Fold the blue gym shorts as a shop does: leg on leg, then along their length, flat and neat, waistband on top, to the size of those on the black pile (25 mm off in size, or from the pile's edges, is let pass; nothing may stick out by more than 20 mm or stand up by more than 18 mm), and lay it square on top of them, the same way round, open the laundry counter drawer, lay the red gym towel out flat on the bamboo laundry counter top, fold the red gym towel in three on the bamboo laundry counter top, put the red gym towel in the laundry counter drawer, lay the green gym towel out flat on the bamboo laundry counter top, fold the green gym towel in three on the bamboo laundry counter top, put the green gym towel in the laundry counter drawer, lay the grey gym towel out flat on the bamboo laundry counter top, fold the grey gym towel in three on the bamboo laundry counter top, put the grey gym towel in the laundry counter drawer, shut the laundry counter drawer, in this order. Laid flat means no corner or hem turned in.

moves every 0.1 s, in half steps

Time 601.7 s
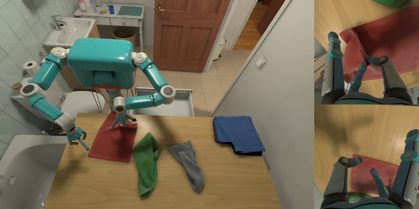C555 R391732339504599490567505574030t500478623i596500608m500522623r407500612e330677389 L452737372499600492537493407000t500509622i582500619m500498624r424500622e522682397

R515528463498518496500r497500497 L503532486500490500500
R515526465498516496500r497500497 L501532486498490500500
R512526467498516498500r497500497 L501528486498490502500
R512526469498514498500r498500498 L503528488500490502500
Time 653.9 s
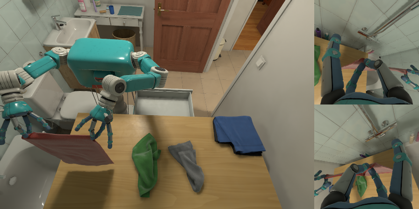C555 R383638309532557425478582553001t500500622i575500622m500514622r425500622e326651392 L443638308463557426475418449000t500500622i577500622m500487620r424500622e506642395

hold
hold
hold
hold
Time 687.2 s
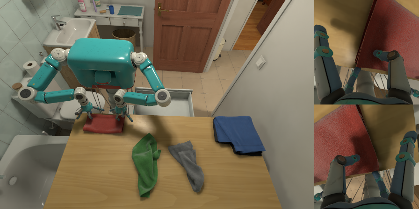C555 R386753398509598481461521590046t500471623i594500611m500529623r404500608e309695398 L441753396491598482456479413046t500530623i596500608m500471623r404500608e517687394

Ri502500498
Ri502500498
R500500500 L500498500
R500502500 L500502500
R500504500i502500498
L500502502
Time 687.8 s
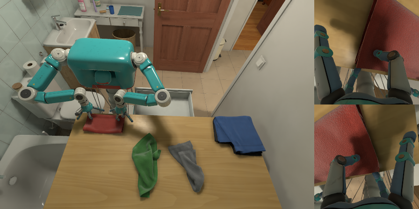C555 R386753398509598481461521590046t500471623i593500611m500529623r404500608e309696398 L441753396491598482456479413046t500530623i596500608m500471623r404500608e517687394

R502502502 L500502500
R502504500i502500498 L500504500
R500504500
R500504500i502500498 L500502500
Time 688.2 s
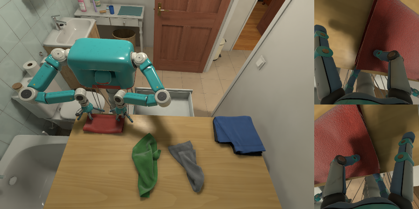C555 R386755398509598481461521590046t500471623i592500612m500529623r404500608e309696398 L441754396491598482456479413046t500530623i596500608m500471623r404500608e517688394

R500504500i505500496 L500502500
R500504500 L500504500
L500504500
hold
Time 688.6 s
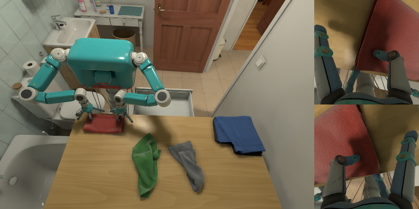C555 R386755398508598481461521590045t500470623i595500610m500529622r404500608e309697398 L441755396491598482456479413045t500530623i596500608m500471622r404500608e517689394

Rm500502501
Lm500498501
Rm500502502 Lt500499500
hold
Rt500504500m500499502 Lt500496500m500502501
Rt500505500m500497501 Lt500495500m500503501
Rt500505500m500496501 Lt500495500
Rt500506500m500496501 Lt500495500m500503501
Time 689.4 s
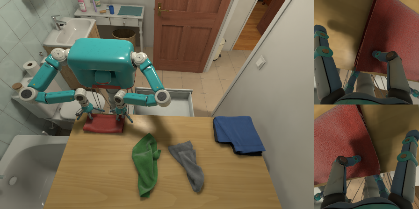C555 R386755398509598481461521590039t500474623i596500609m500526623r404500608e309697398 L441755396491598482456480413039t500526623i596500608m500474622r404500608e516689394

Rt500506500m500496501 Lt500495500m500504501
Rt500506499m500496500 L500502500t500494500
Rt500507499m500495500 Lt500494499m500504500
R500504500m500495500 Lt500494499m500504500
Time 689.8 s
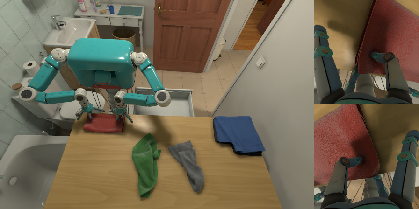C555 R386755398509598481461521590029t500479624i596500609m500521623r404500608e309697398 L441755396491598481456479413030t500522624i596500608m500478623r404500608e516689394

Rt500506499m500496500 Lt500493499m500504500
Rt500501499m500496500 L502502502m500504500
Rm500496500 Lt500498499m500504500
R498504502m500495500 L502504502t500500499m500504500
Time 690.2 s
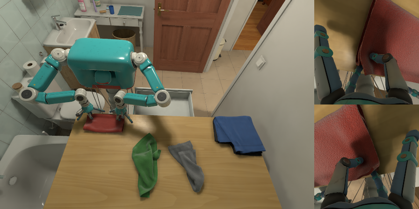C555 R386755397509598481461521590024t500480623i596500609m500517623r404500608e309697398 L441755395490598481456479413023t500519624i596500608m500482623r404500608e516689394

R498504502m500495500 Lm500505500
Rt500501500m500496500 Lm500504500
Rm500495500 L502502502m500504500
R498504500t500501500m500495500 Lm500505500
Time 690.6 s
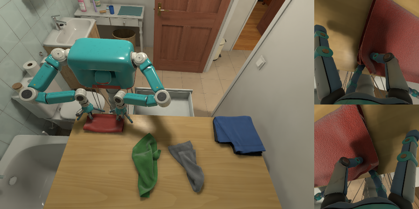C555 R386755398509598481461521590020t500479623i596500609m500512623r404500608e309697398 L441755396490598481456479413020t500520623i596500608m500487623r404500608e516689394

Rm500495500 Lt500499500m500505500
Rm500495500 L502504502m500505500
Rt500501500m500494500 Lm500506500
Rm500494500 Lm500506500
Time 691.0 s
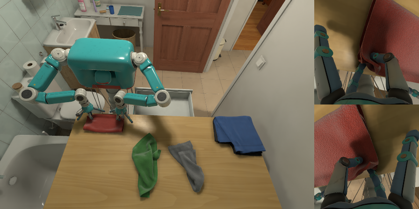C555 R386755398509598481461521590016t500479624i596500609m500508624r404500608e309697398 L441756396490598481456479413016t500521623i596500608m500491624r404500608e516689394

Rm500492501 Lt500499500m500506500
Rm500492501 Lm500508502
Rt500506498m500489497 Lm500508501
Rt500516493i498500501m500482485r504500503 Lt500494498i500500501m500511497
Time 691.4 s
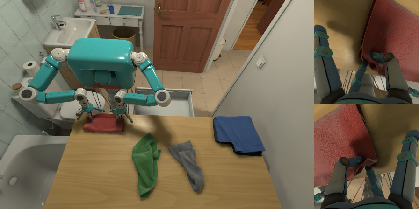C555 R386755398509598481461521590011t500477624i596500609m500502626r404500608e309697398 L441755396490598481456479413011t500522624i596500608m500498626r404500608e516689394

Rt500524488i496500504m500472474r505500504 L500504498t500484493i497500503m500519485r504500503
Rt500526486i494500505m500471471r505500504 Lt500476488i495500504m500529474r505500504
Rt500523487i494500505m500472474r505500504 Lt500475486i493500506m500530471r505500504
Ri495500504m500473475r505500504 Li493500505m500529473r505500504
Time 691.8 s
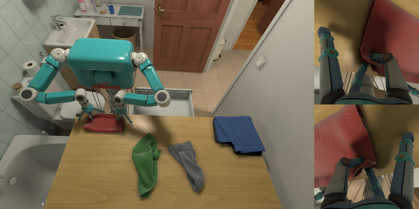C555 R386755397509598480461522590004t500481623i590500614m500499622r409500612e309697398 L441755395490598481456479413004t500519623i591500613m500501623r408500612e516689394

Ri495500503r505500504 Li495500504r505500504
Rr506500504 Lr505500504
Ri498500501r506500504 Li499500501r506500504
Ri495500503r506500503 Lr506500504
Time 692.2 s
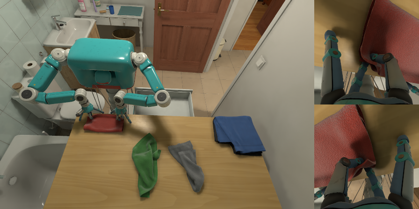C555 R386755397509598480461522590004t500481622i585500617m500499622r415500617e309697398 L441755395490598481456478413004t500518622i586500617m500501623r413500616e516689394

R496506504i494500503r506500503 L504504502r506500503
Rr506500503 Li499500500r506500503
Ri496500502r506500503 Lr505500503
Ri496500502 Lr506500503
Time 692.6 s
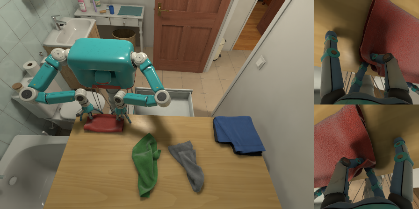C555 R386755397509598480461522589004t500481622i579500620m500499622r422500620e309697398 L441755395490598481456478413004t500518622i584500618m500501623r420500620e516689394

Li496500502
Li494500503r503500501
hold
Li495500502
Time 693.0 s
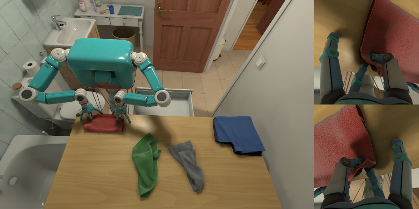C555 R386755397509598480461522589004t500481622i576500622m500499622r424500622e309697398 L441755395490598481456478413004t500518622i579500620m500501623r425500622e516689394

Ri499500500 Li496500502
hold
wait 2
R496498502 L504496502
R496490502 L504488502
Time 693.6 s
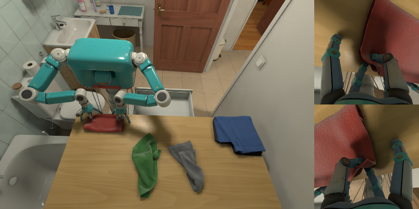C555 R386755397509598480461522590004t500481622i575500622m500498622r424500622e309697398 L441755395490598481456479413004t500518622i575500622m500501623r424500622e516689394

R496482500 L504480500
R496474500 L504474498
R496470498m500474476 L504472498
R496472498 L502472498
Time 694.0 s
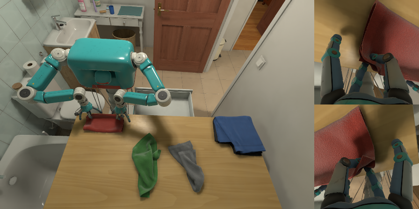C555 R386751397509598481461521590003t500481622i575500622m500498622r424500622e309694398 L441751395491598481456479413004t500518622i575500622m500501623r424500622e517686394

R496474500 L502474498m500528474
R496478500 L504478500
R496486500 L504486502
hold
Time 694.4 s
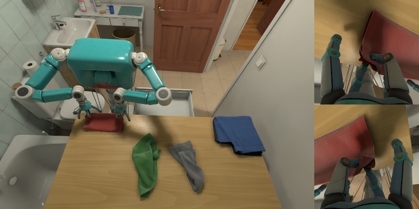C555 R386747396509598481461521590003t500482622i575500622m500498622r424500622e309691397 L441747395490598482456479413004t500518622i575500622m500501623r424500622e518683394

hold
hold
hold
R498484498498500500500 L502484498498498500500
R498468496496500500500 L502468496496498502500
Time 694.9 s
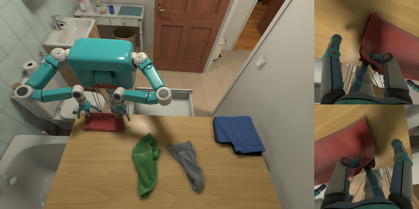C555 R386745396509598480461522589003t500482622i575500622m500498622r424500622e308690397 L441744394490598481456478413004t500518622i575500622m500501623r424500622e518683394

R500460494494502498500 L502460496494500502500
R500460494494502498500 L502460494494500502500
R500460492494500500500 L500458492494498502500
R500458488494500498500 L500458490494498502500e504466500
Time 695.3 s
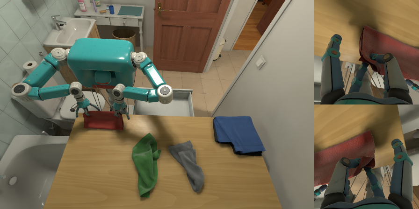C555 R386736394510597476462526589003t500482622i575500622m500498622r424500622e308685396 L441736392489597476457474414004t500518622i575500622m500501623r424500622e519678394

R500456486494500498500 L500458486492500504500
R500458484492500498500 L500458484492500504500
R500458482492502498500 L500458482494500502500
R501458478494504498500 L501460478494502502500
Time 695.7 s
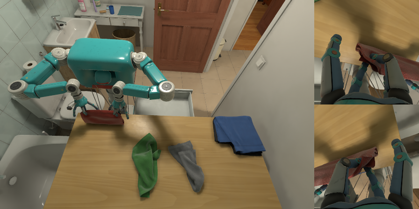C555 R386728390512595471463531587003t500481622i575500622m500498621r424500622e308679396 L441727388487595472457469415004t500518622i575500622m500501623r424500622e520671395

R501458470494504498500 L501458472494502502500
R501458464494506496500 L501456466494502502500
R501458460494506496500 L503456460494504502500
R501460456494504498500 L503460456492504502500
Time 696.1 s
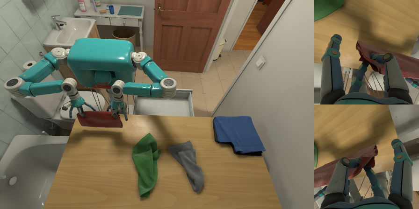C555 R386719381513593467467536587003t500481623i575500622m500498621r424500622e307674396 L441719380484593468456464418004t500518623i575500622m500501623r424500622e522666396

R501464456494504498500 L503464454492502502500
R501470458494506496500 L503470452494502502500
R503480462494508496500 L505480450494504502500m500528475
R505488468494508496500 L507488450494506500500
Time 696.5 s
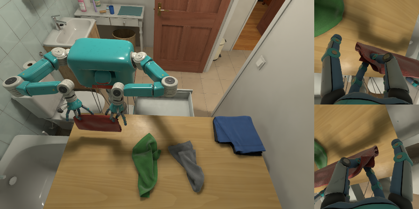C555 R387714372514592463472540587003t500481623i575500622m500498621r424500622e307671396 L442714369482592464454460421004t500519623i575500622m500502623r424500622e524664398

R511492472496510496500 L511492450494508500500
R515494474496512496500 L513494450494510500500e508498506
R521496476498512496500 L519496450496510500500
R525496479498512496500 L521496448496510500500
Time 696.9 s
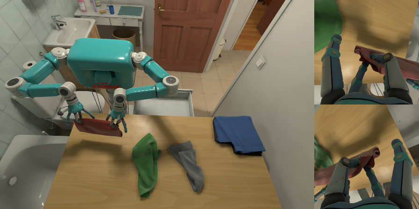C555 R391713366513591460481542589003t500481623i575500622m500497621r424500622e311671394 L445713357480591463448458425003t500518623i575500622m500502623r424500622e525664399

R527496479498514494500 L523496447496510500500
R529496479498514494500 L523494447496510500500
R529496479498512496500 L523496447494510498500
R529496479498512496500 L523496447494510498500
